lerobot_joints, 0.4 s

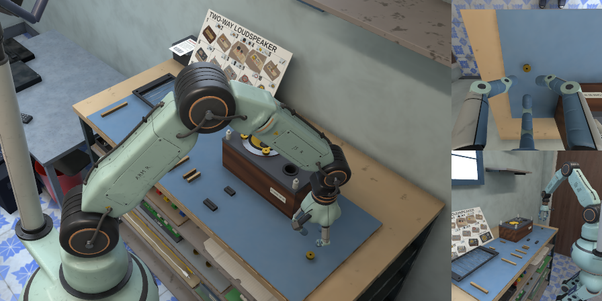R joints 32 31 98 6 45 -96, 427 -276 122, 0 1 -100, 51 86 1, 35, tips 0 -26 146, 22 13 146, -22 14 146. Torso joints 288. Base. Camera -233 -644 1115, 49 52 -70, 73 -68 0
{"j1.pos": 32.4, "j2.pos": 31.0, "j3.pos": 98.0, "j4.pos": 6.0, "j5.pos": 45.3, "j6.pos": -95.8, "grip.pos": 25, "thumb_x.pos": 0.0, "thumb_y.pos": -26.0, "thumb_z.pos": 146.4, "index_x.pos": 21.8, "index_y.pos": 13.1, "index_z.pos": 146.2, "middle_x.pos": -21.8, "middle_y.pos": 13.5, "middle_z.pos": 146.1, "t1.pos": 287.8, "forward.pos": 0.0, "left.pos": 0.0, "turn_left.pos": 0.0}

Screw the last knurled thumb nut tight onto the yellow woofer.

{"j1.pos": 31.7, "j2.pos": 37.9, "j3.pos": 99.4, "j4.pos": 6.7, "j5.pos": 36.5, "j6.pos": -96.5, "grip.pos": 25, "thumb_x.pos": 0.0, "thumb_y.pos": -26.0, "thumb_z.pos": 146.3, "index_x.pos": 22.0, "index_y.pos": 13.1, "index_z.pos": 146.1, "middle_x.pos": -22.0, "middle_y.pos": 13.5, "middle_z.pos": 146.1, "t1.pos": 287.8, "forward.pos": 0.0, "left.pos": 0.0, "turn_left.pos": 0.0}
